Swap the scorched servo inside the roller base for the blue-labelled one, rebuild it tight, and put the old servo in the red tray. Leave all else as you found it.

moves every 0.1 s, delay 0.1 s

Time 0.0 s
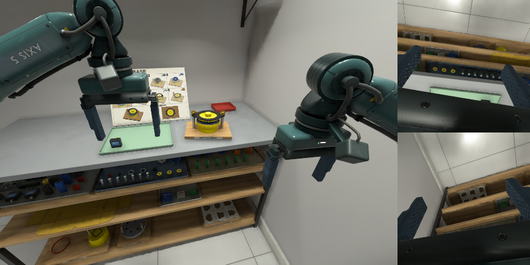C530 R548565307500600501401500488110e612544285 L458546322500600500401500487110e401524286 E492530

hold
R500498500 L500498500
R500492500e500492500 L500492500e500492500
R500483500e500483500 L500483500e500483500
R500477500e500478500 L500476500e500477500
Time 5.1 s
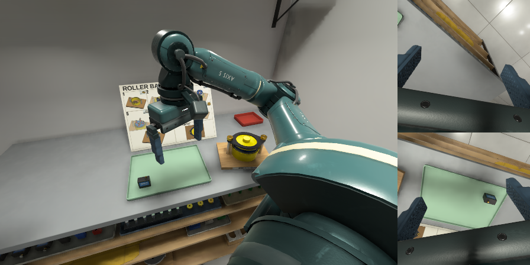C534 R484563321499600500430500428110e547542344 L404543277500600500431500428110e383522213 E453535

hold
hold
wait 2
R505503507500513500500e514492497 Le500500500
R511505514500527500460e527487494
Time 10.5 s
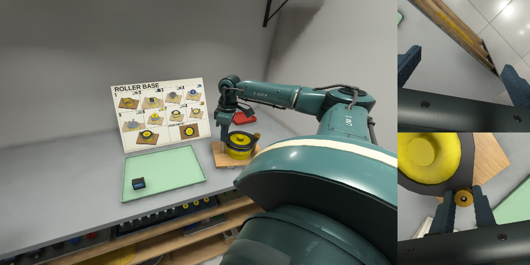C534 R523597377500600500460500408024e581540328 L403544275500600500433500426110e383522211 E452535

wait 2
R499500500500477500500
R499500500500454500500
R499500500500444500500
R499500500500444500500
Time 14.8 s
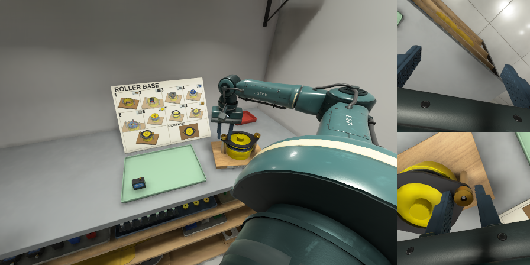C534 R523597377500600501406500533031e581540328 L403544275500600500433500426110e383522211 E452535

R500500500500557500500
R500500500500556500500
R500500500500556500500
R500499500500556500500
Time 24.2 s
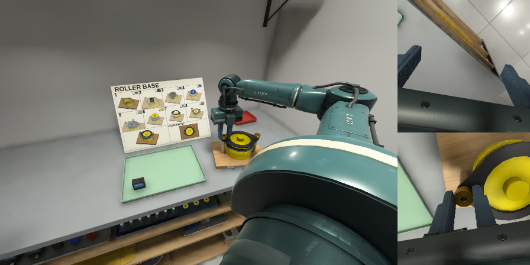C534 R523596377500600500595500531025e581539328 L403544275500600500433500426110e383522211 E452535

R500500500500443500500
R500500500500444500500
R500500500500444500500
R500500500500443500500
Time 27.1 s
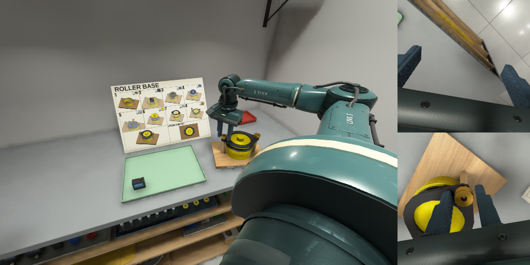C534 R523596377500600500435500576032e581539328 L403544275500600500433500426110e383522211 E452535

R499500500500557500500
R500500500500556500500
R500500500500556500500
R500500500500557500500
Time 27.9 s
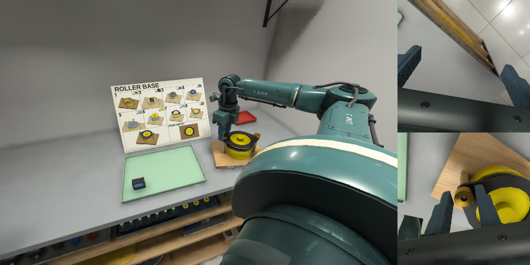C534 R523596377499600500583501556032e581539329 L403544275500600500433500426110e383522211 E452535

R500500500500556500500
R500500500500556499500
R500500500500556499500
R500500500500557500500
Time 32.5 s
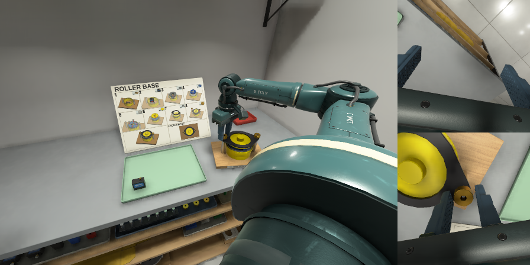C534 R523596377499600501424500435032e581538328 L403544275500600500433500426110e383522211 E452535

hold
hold
R500500500500522500500
R500500500500543500500
R500500500500552500500
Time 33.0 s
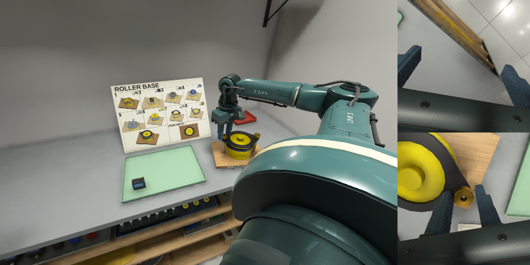C534 R523596377499600501412500452032e581538328 L403544275500600500433500426110e383522211 E452535

R500500500500553500500
R500500500500553500500
R500500500500552500500
R500500500500553500500
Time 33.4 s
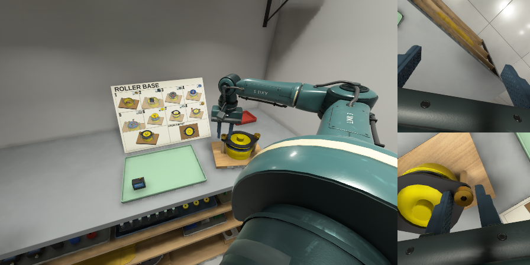C534 R523596377500600501404500528032e581538328 L403544275500600500433500426110e383522211 E452535

R500499500500553500500
R500499500500552500500
R500500500500552500500
R500501500500552500500
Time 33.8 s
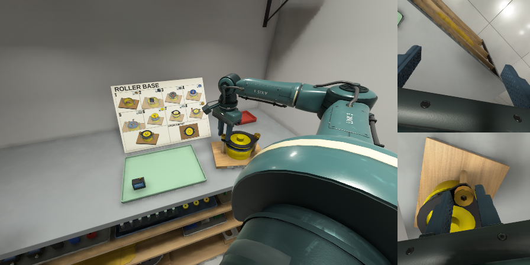C534 R523596377500600500459500591032e581538329 L403544275500600500433500426110e383522211 E452535

R500500500500553500500
R499500500500553500500
R500500500500553500500
R500500500500553500500
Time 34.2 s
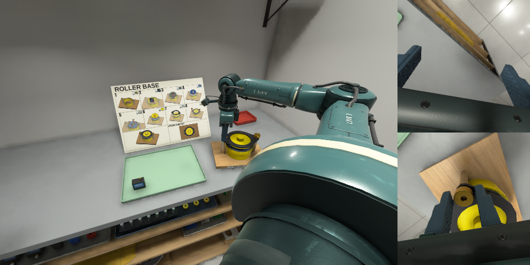C534 R523596377500600500535500594032e581539329 L403544275500600500433500426110e383522211 E452535

R500500500501553500500
R500500500500553500500
R500500500500552500500
R500500500500552500500
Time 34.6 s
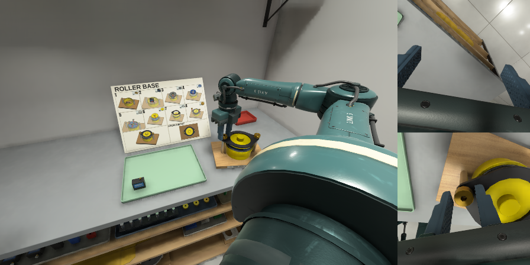C534 R523596377499600500587501550032e581538329 L403544275500600500433500426110e383522211 E452535

R500500499500552500500
R500500500500553500500
R500500500500553500500
R500500500500553500500
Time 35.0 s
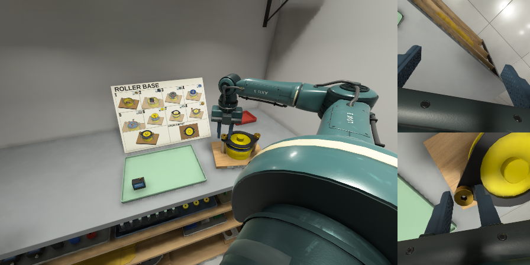C534 R523596377499600500594501465032e581538328 L403544275500600500433500426110e383522211 E452535

R500500500500552500500
R500500500500552500500
R500500500500550499469
R500500500500531500500
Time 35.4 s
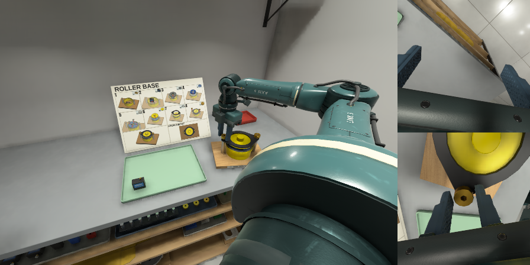C534 R523596377500600500544500410032e581538329 L403544275500600500433500426110e383522211 E452535

R500500500500512500500
hold
hold
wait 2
R500500500500477500500
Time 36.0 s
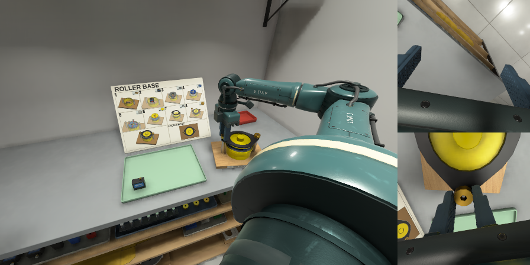C534 R523596377500600500534500406024e581538328 L403544275500600500433500426110e383522211 E452535

R500500500500454500500
R500499500500445500500
R500499500500444500500
R500499500500444500500
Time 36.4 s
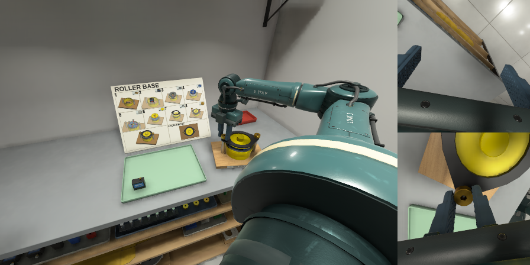C534 R523596377500600500577501436024e581538329 L403544275500600500433500426110e383522211 E452535

R500499501500444500500
R500499501500443500500
R500499501500444500500
R500499501500444500500
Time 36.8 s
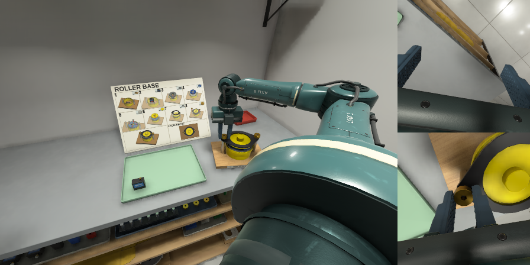C534 R523596377500600500597500525024e581538328 L403544275500600500433500426110e383522211 E452535

R500499501500444500500
R499499501500444500500
R499499500500445500500
R499499500500445500500
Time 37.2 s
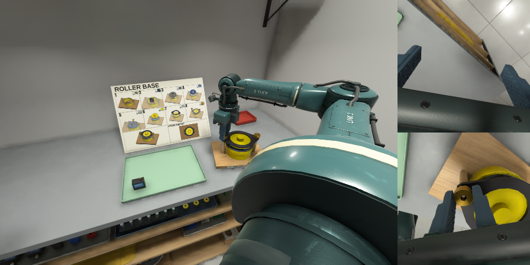C534 R523596377500600500548500588024e581538329 L403544275500600500433500426110e383522211 E452535

R499499500500444500500
R499499500500443501500
R499499500500444501500
R499498500500444500500
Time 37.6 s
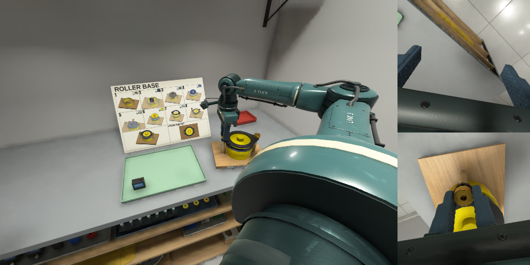C534 R523596377500600501477499597024e581538328 L403544275500600500433500426110e383522210 E452535

R499498500500444500500
R499498499499444500500
R499497499499444500500
R499497499500444500500
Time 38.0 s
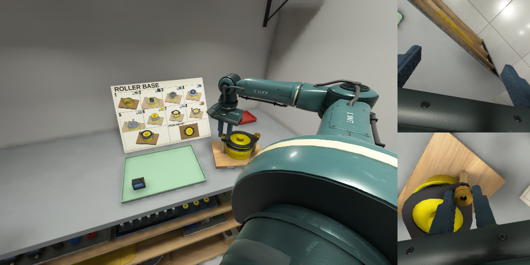C534 R523596377500600501413500549024e581538328 L403544275500600500433500426110e383522210 E452535

R499496499500444500500
R500496499500444500500
R500498499499448500500
R500500500499468500500
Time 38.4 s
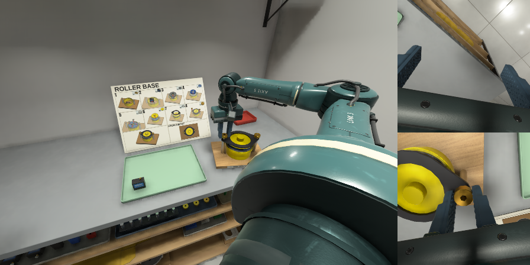C534 R523595377499600501405500469024e581538328 L403544275500600500433500426110e383522211 E452535

R500500500500488500500
hold
hold
hold
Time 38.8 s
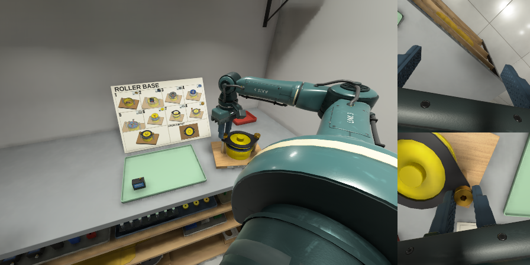C534 R523595377499600500418500443024e581538328 L403544275500600500433500426110e383522211 E452535

hold
hold
R501500499
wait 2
R501494500
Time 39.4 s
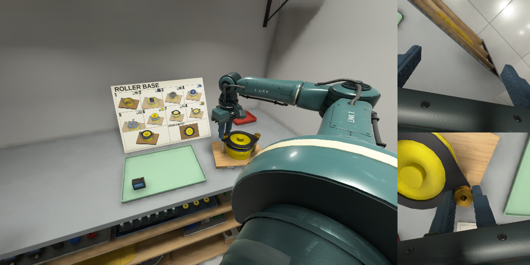C534 R523595377499600501418500443024e581537328 L403544275500600500433500426110e383522210 E452535

R500486500
R496477499500504499500
R491472499500510499500
R482472498500521500500e483529513
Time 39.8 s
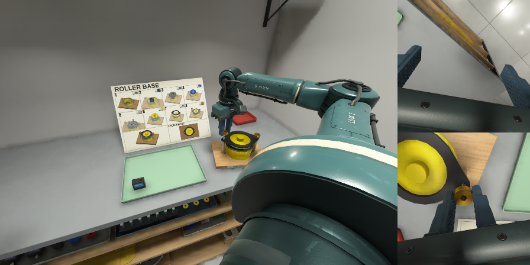C534 R523589377500600501416500445024e581538329 L403544275500600500433500426110e383522211 E452535

R475476496500529500500e473530517
R475484496500527499500e474522515
R481493497499520499500e480511511
R490498499500510500500
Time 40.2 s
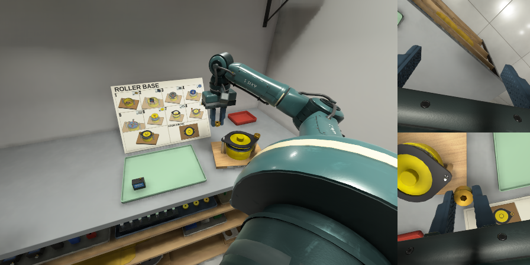C534 R513579375501600500402501481024e570550336 L403544275500600500433500426110e383522211 E452535

R497499500500503501500
hold
hold
R488500498500509500500e490502505
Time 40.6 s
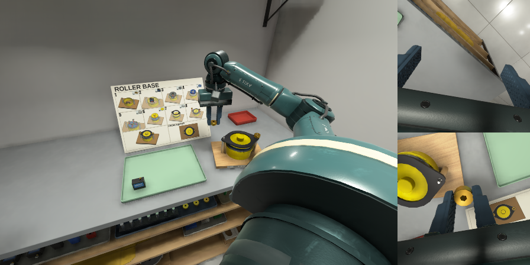C534 R511578375500600500401500486024e569550336 L403543275500600500433500426110e383522211 E452535

R475500496500521500500e482502509
R462503495500534499500e475499512
R455506494501545500500e471496513
R453510493501550500500e468499512
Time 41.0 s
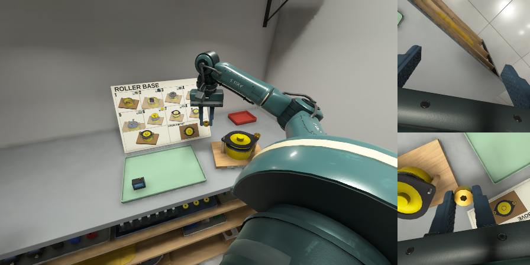C534 R502579374501600499401501515024e562551339 L403544275500600500433500426110e383522211 E452535

R453515493501552500500e468501510
R454519494500553500500e466506508
R456520494501553501500e466509506
R458523493501552500500
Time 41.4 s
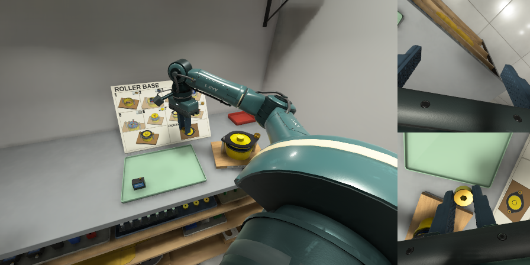C534 R479586371501600499447501585024e544553345 L403544275500600500433500426110e383522211 E452535

R459526494501552500500
R461529494501552500500
R463532494501551500500
R467536495501547500500
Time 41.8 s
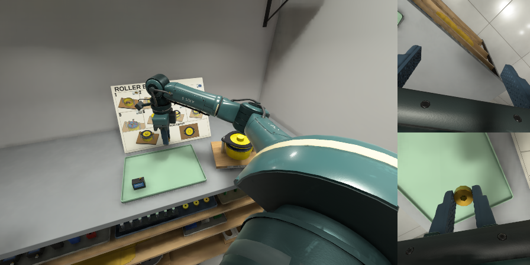C534 R462597369501600500521500598024e529559344 L403543275500600500433500426110e383522211 E452535

R473539496501539501500
R483539497500524501500
R491536498500511501500
R497527500
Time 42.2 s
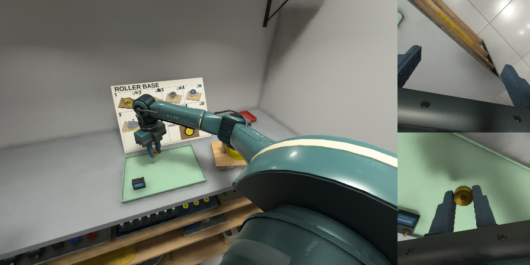C534 R452612367500600499562500578024e523565342 L403543275500600500433500426110e383522211 E452535

R499516500
R500507500
hold
hold
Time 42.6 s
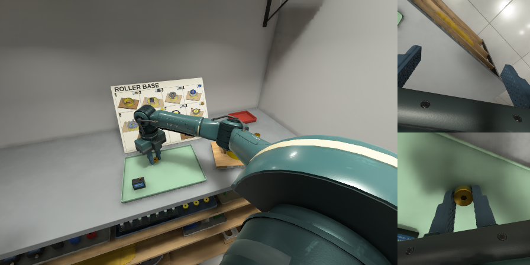C534 R451619367500600500564500576024e522568341 L403543275500600500433500426110e383522211 E452535

R501504500500500499514
R501504500500500499510
R500502500
hold
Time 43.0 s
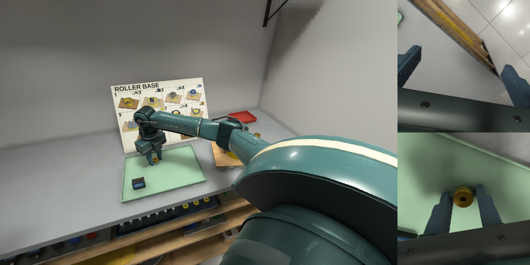C534 R451620367501600500565499576034e522568341 L403544275500600500433500426110e383522210 E452535

hold
hold
R500488500500500500508
R502475501
R511468502500503501500
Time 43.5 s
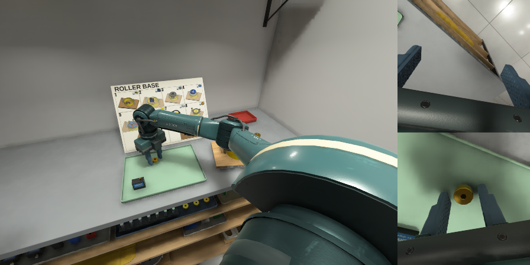C534 R451615367501600500565500576042e522566342 L403543275500600500433500426110e383522211 E452535

R523469503500507500500
R535471504500515500500
R543475505499523500500
R548481506499533500500
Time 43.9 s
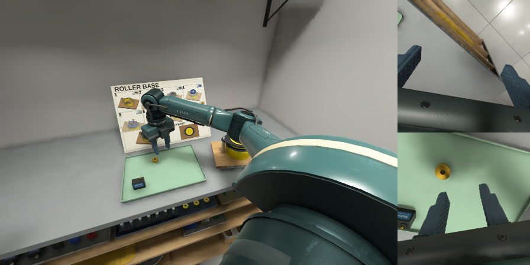C534 R463604368500600500576500565042e531562343 L403543275500600500433500426110e383522211 E452535

R549484506499541499500
R550486506499548499500
R550487506500551499500
R550488506500551499500
